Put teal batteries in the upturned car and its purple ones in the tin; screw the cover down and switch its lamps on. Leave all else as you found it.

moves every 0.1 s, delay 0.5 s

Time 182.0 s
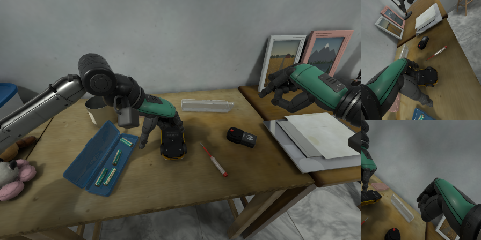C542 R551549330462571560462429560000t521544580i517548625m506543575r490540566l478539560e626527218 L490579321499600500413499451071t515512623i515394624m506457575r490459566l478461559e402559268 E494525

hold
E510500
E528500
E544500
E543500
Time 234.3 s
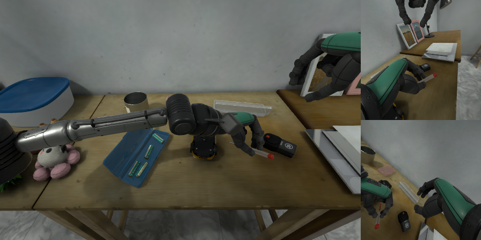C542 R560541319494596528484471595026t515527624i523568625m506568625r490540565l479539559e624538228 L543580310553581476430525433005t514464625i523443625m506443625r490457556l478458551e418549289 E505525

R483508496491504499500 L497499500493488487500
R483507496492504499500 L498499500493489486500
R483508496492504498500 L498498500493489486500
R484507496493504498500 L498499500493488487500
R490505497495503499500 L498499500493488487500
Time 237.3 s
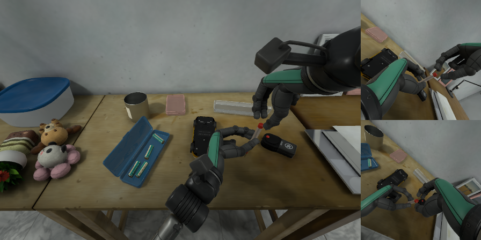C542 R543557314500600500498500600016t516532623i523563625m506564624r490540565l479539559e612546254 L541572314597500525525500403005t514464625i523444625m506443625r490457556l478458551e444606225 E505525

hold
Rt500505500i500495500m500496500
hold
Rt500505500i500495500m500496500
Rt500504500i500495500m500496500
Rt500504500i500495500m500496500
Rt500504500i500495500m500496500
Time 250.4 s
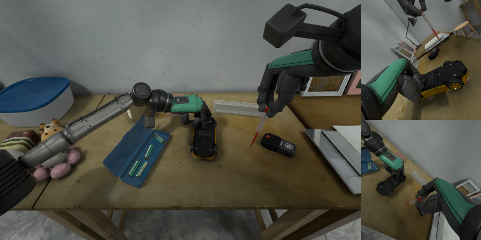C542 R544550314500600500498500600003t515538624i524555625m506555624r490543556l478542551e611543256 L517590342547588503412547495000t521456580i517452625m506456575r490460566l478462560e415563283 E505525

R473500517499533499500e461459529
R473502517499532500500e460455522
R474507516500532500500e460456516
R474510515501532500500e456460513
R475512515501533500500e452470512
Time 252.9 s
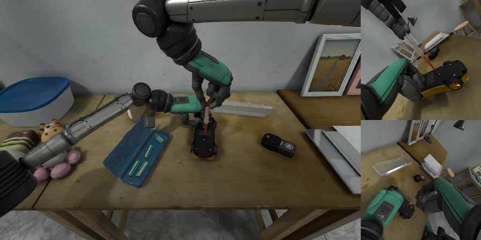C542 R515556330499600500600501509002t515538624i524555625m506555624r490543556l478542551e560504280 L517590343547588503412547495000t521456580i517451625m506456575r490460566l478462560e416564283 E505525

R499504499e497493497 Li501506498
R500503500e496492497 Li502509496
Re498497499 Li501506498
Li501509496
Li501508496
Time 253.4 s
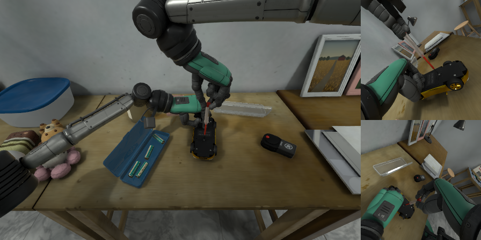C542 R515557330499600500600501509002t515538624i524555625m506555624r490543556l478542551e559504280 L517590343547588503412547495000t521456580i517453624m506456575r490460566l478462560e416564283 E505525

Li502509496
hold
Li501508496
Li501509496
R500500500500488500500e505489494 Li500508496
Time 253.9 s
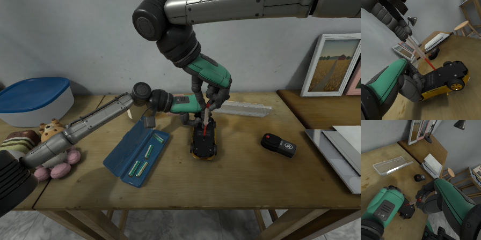C542 R515558330499600500600501509002t515538624i524555625m506555624r490543556l478542551e558501279 L517590343547588503412547495000t521456580i518455623m506456575r490460566l478462560e415564283 E505525

R500501499500471500500e516482489
R500501499500459500500 Lt500499500i501507496
R500501499500455500500 Li501506497
R500501499500455500500 Li501504498
R500501499500455500500 Li501503498
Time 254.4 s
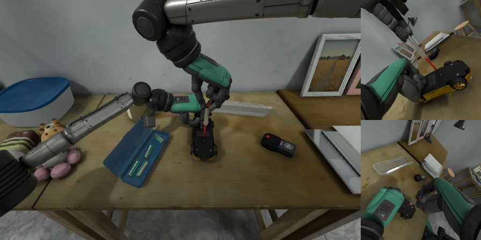C542 R515558330499600500599501510002t515538624i524555625m506555624r490543556l478542551e558501279 L517590343547588503412547495000t521456580i519460621m506456575r490460566l478462560e416564283 E505525

R500501500500455500500 Li501502498
R500501500500455500500 Li500501499
R500501500500455500500e539512486
R501502500499456501500 Li499501500
R501501501500468501500
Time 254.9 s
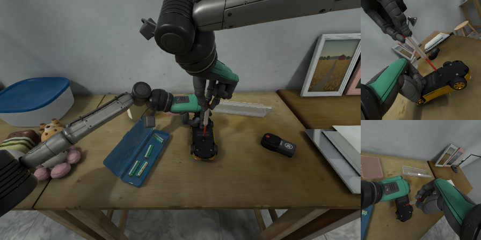C542 R515558329500600499568501573002t515538624i524555625m506555624r490543556l478542551e571496274 L517590343547588503412547495000t521456580i519461621m506456575r490460566l478462560e415564283 E505525

R501501501500484501500
Li499500500
hold
Li499499500
R501501501500496500500 Li499499500
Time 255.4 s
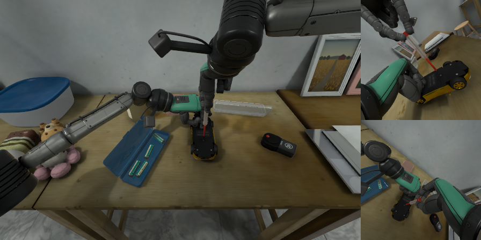C542 R515558329501600499498501600002t515538624i524555625m506555624r490543556l478542551e590501268 L517590343547588503412547495000t521456580i519461621m506456575r490460566l478462560e415564283 E505525

R501502501500481500500e511507495 Li499498501
R500502501499466500500
R501501501499458500500
R501501502500457500500 Li499498501
R501501502500457501500e510521500 Li498497501
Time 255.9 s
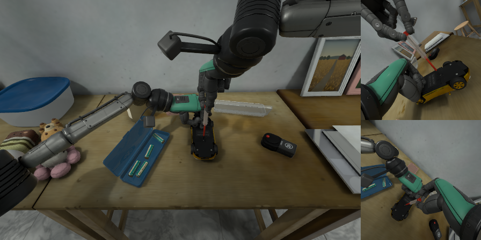C542 R515557329500600499490501600002t515538624i524555625m506555624r490543556l478542551e594503266 L517590342547588503412547495000t521456580i519461621m506456575r490460566l478462560e415564283 E505525

R501501502500457501500
R501501502500457501500 Li498496501
R500502502500457500500
R500501501499456500500e483517518
R500501501499456500500
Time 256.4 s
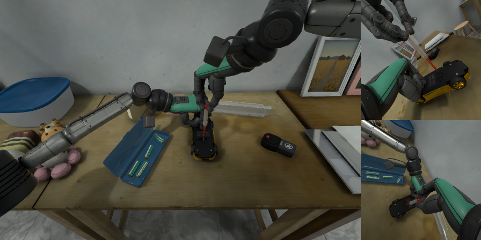C542 R515558329502600500435502576002t515538624i524555625m506555624r490543556l478542551e600510264 L517590343547588503412547495000t521456580i519460621m506456575r490460566l478462560e415564283 E505525

R500501501499456500500
R500501501499457500500e467507521 Li498498501
R500501501499457500500 L501504500
R499501501499461500500 Li499499501
R499501500499476500500 Li499500500
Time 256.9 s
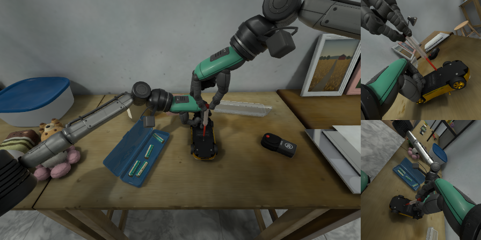C542 R515557329502600501401502512002t515538624i524555625m506555624r490543556l478542551e598520270 L517590342547588503412547495000t521456580i519460621m506456575r490460566l478462560e415563283 E505525

hold
hold
hold
R500499501500508500500 Li499501500
R500497501500517500500t503510497i497492497m500497499e516495493
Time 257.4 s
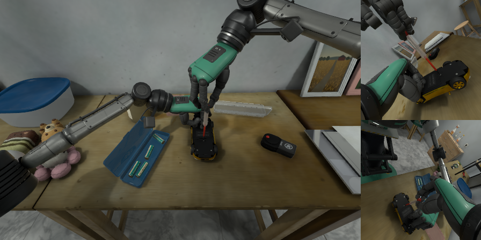C542 R515558330500600501417501445002t515538624i524555625m506555624r490543556l478542551e582524280 L517590343547588503412547495000t521456580i519459621m506456575r490460566l478462560e416564283 E505525

R501497500500531500500 Li500501500
R501498499500543500500
R501499499500549500500e539491475
R501500499501551501500 Li499500500
R500499499501551501500 Li499499500
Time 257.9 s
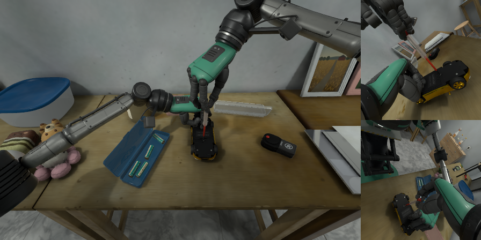C542 R515558330501600501414501448002t515538624i524555625m506555624r490543556l478542551e581524280 L517590343547588503412547495000t521456580i519460621m506456575r490460566l478462560e416564283 E505525

R500500499500551501500e518477479
R499499499500550501500 Li499498501
R499499499501550500500
R499500499501550500500
R499500500500551500500e483474502 Li499498501
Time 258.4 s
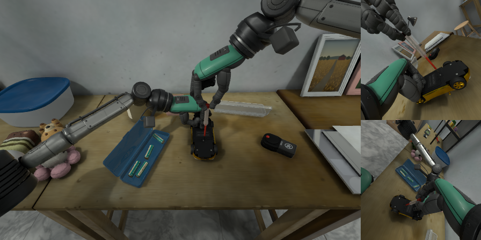C542 R515557329502600500402502522003t515537624i523556625m506555625r490543556l478542551e596520270 L517590343547588503412547495000t521456580i519460621m506456575r490460566l478462560e415564283 E505525

R499500501500551500500 Li499498501
R499499502500551499500e467474511 Li498497500
R499499501500551499500 Li499499500
R499499501500552499500e456480515
R499500500500551499500 Li499500499
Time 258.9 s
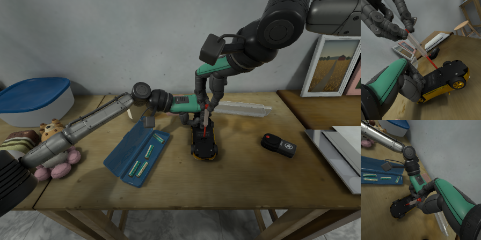C542 R515557329501600499454501589003t515537624i523556625m506555625r490543556l478542551e600508263 L517590343547588503412547495000t521456580i518459622m506456575r490460566l478462560e415564283 E505525

R499500501500551499500 Li499499500
R500501500499551499500e453498515 Li499498500
R500500500499551499500 Li498498500
R499499500499551499500 Li498497500
R499500500499548499500e460506509 Li498497501
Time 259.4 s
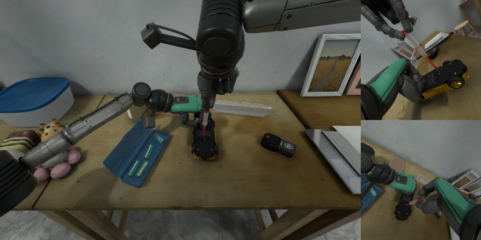C542 R514557329499600499540501592003t515537624i523556625m506555625r490543556l478542551e584497269 L517590343547588503412547495000t521457580i518457623m506456575r490460566l478462560e415564283 E505525

R499500500499531499500t502510497i499492497 Li498496501
R500499500500513499500 Li498496501
Li497495501
hold
Li497495501
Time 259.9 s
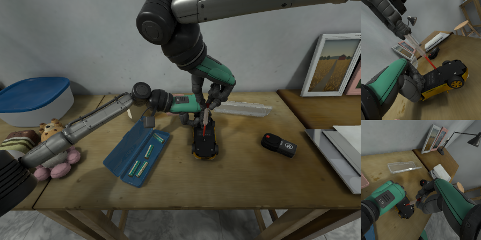C542 R514557329498600500596501528003t515537624i523556625m506555625r490543556l478542551e563496276 L517590342547588503412547495000t521457580i518456623m506456575r490460566l478462560e415564283 E505525

Li497494501
R500500501
R501501501501500498500 Li497494501
R501501502 Li497493502
hold
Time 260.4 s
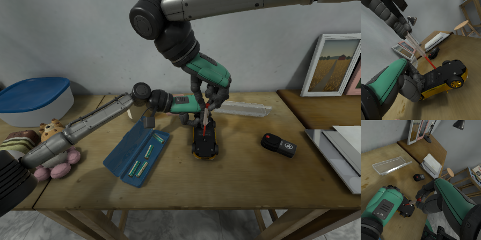C542 R514557329500600500600500509003t515538624i524555625m506555625r490543556l478542551e556497277 L517590343547588503412547495000t521456580i518454624m506456575r490460566l478462560e415564283 E505525

hold
hold
hold
hold
R503500500 Li498500500
R505499501
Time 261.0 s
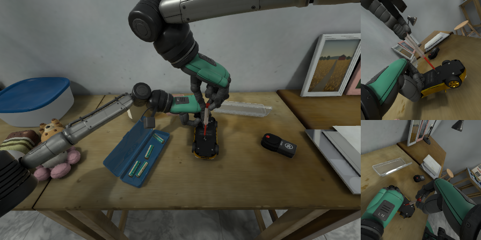C542 R514557330501600501600499509003t515538624i524555625m506555625r490543556l478542551e556497277 L517591342547588503412547495000t521456580i517448626m506456575r490460566l478462560e415564283 E505525

Li498501499
hold
Li499504499
hold
hold
R500501500 Li499504498
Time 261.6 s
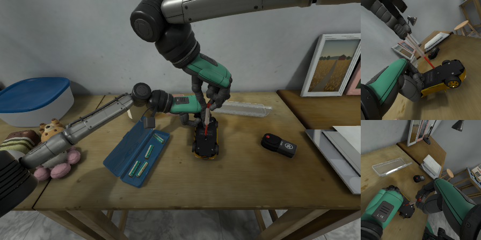C542 R515557330501600501600499509003t515538624i524555625m506555625r490543556l478542551e556497277 L517591342547588503412547495000t521456580i516448626m506456575r490460566l478462560e415564283 E505525

R500502500 Li499502499
R500503499 Li499501499
R500502499 Li498501500
R500502500
Li500506498
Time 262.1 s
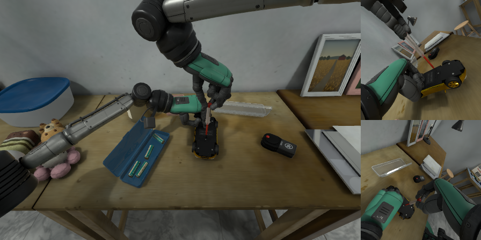C542 R516557330501600501600499509003t515538624i524555625m506555625r490543556l478542551e556497277 L517591343547588503412547495000t521456580i517449625m506456575r490460566l478462560e415564283 E505525

Li500507497
Li500505498
Li500506498
R500501500500491500500 Li500507497
R500502500500476500500e517491493 Li501508497
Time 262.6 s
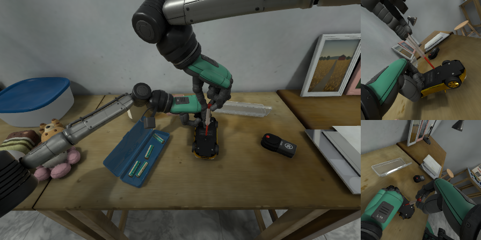C542 R516558330501600501600499509003t515538624i524555625m506555625r490543556l478542551e557497277 L517591343547588503412547495000t521456580i517449626m506456575r490460566l478462560e415564283 E505525

R501502500500464500500 Li501508497
R501502499499459500500 Li501509496
R500501499499458500500e535494489 Li501509496
R500502499500457500500 Li502509496
R500502500500457500500 Li501508497
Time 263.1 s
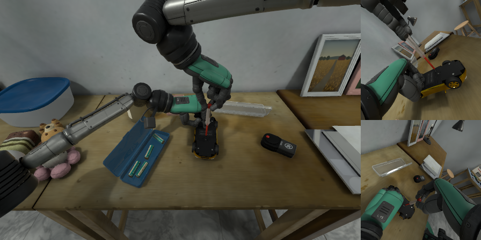C542 R516558330501600501599499513003t515538624i524555625m506555625r490543556l478542551e557497277 L517590343547588503412547495000t521456580i517450625m506456575r490460566l478462560e416564283 E505525

R501502500500458501500e541505486 Li502509496
R501502500500458501500
R501502499500457500500 Li501506497
R500502500500457500500e536516487 Li501506497
R501502500500458500500
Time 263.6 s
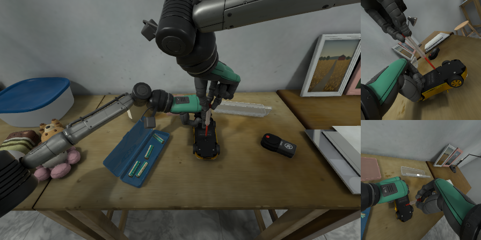C542 R516558330501600501570499572003t515538624i524555625m506555624r490543556l478542551e572493272 L518590343547588503412547495000t521456580i518455623m506456575r490460566l478462560e416564283 E505525

R501502500500458501500 Li500505498
R501502500500458501500e524522492 Li498503498
R501502501500458501500
R501502502500458500500 Li500502499
R501502502500458500500 Li499500500
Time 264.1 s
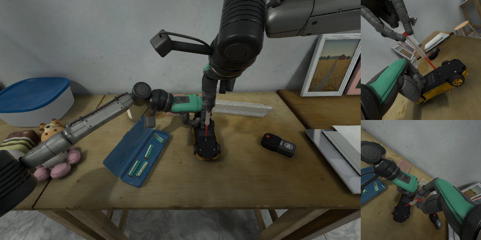C542 R516558330500600501504499600003t515538624i524555625m506555624r490543556l478542551e591498265 L517590343547588503412547495000t521456580i519458622m506456575r490460566l478462560e415564283 E505525

R501502502500458501500
R500502502499457501500e494521513
R500502502499457500500
R500502501500457500500 Li499500500
R500502501499458501500
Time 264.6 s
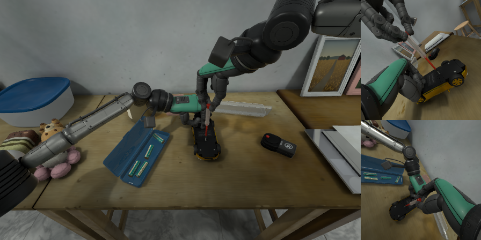C542 R516558330500600501437500578003t515538624i524555625m506555624r490543556l478542551e601508262 L517590342547588503412547495000t521456580i518459622m506456575r490460566l478462560e415564283 E505525

R500502501499458500500e471511522 Li499499500
R499502501499458500500
R499502501500466500500
R500502501499481500500
hold
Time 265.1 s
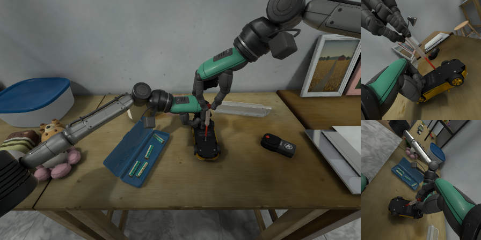C542 R516558330500600500401500516003t515538624i524555625m506555625r490543556l478542551e598519269 L517590343547588503412547495000t521456580i518459622m506456575r490460566l478462560e415564283 E505525

Li499500500
hold
Li499501500
R500501500500501500500
R500499500500505500500 L500504501500500499500i499501499
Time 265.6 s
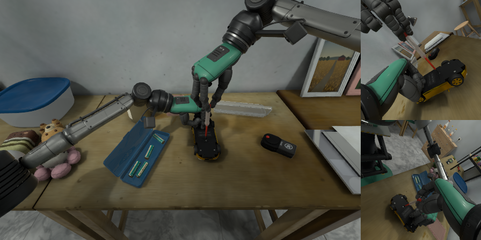C542 R516558330499600499409499458003t515538624i524555625m506555625r490543556l478542551e585523278 L517590342547588503412547495000t521456580i518458622m506456575r490460566l478462560e416564283 E505525

R500496501500512500500 L500504501500500498500
R501496501500528500500e525492485 L500504501500500498500i499500500
R501498500500544500500e536488476 L499504501501500498500i499500500
R501500499500552500500 L499505500501499497500i499501500
R500499499501554501500 L500505500500499497500
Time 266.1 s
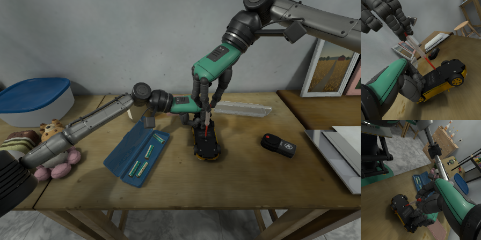C542 R516558330499600499409499458003t515538624i524555625m506555625r490543556l478542551e585523278 L517590343547588503412547495000t521456580i518459622m506456575r490460566l478462560e416564283 E505525

R500500499501553501500e522476475 L500505500500500497500
R499500499500552501500
R499500499500551501500 L500505500500500498500i500502499
R499499500501551500500e491467492 L500505500500500498500i499501499
R499500500501552500500 L500505500500500497500
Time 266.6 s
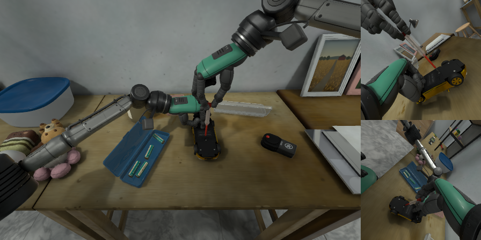C542 R516557330500600499401500510003t515538624i524555625m506555625r490543556l478542551e596519270 L517590343551586504414551495000t521456580i518458622m506456575r490460566l478462560e415566282 E505525

R499500500500553500500 L500505500500500497500i498498500
R499501501500554499500e464472511 L500505500500500497500
R500500502500554499500 L500505500
R500499501500554499500e450478515 L500505500500500499500
R500500501500554499500
